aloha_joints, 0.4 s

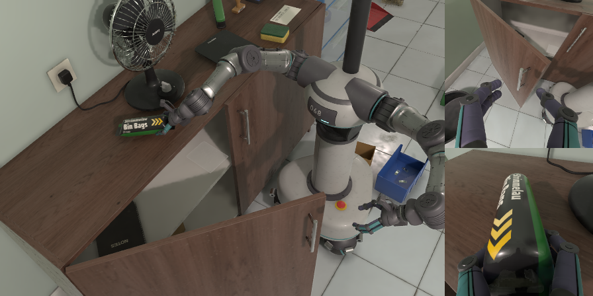R joints 127 14 28 50 98 61 -14, 536 -297 813, 54 -59 -60, -73 -68 0, 37, tips 0 -25 95, 8 27 97, -8 19 96. L joints 143 50 17 51 4 -86 4, 395 332 827, 34 -73 -59, -91 -42 0, 42, tips 0 27 97, 8 -26 97, -8 -26 97. Torso joints 16. Camera 938 554 1728, -39 -53 -75, -73 68 -10
[2.495, 0.881, 0.298, 0.891, 0.068, -1.508, 0.065, 0.51, 0.000, 0.027, 0.097, 0.008, -0.026, 0.097, -0.008, -0.026, 0.097, 2.210, 0.236, 0.493, 0.870, 1.714, 1.071, -0.248, 0.44, 0.000, -0.025, 0.095, 0.008, 0.027, 0.097, -0.008, 0.019, 0.096, 0.016]

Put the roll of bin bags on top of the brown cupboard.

[2.496, 0.881, 0.298, 0.893, 0.068, -1.507, 0.065, 0.51, 0.000, 0.027, 0.097, 0.008, -0.026, 0.097, -0.008, -0.026, 0.097, 2.204, 0.241, 0.478, 0.914, 1.690, 1.047, -0.196, 0.26, 0.000, 0.005, 0.084, 0.008, -0.004, 0.085, -0.008, -0.012, 0.081, 0.016]
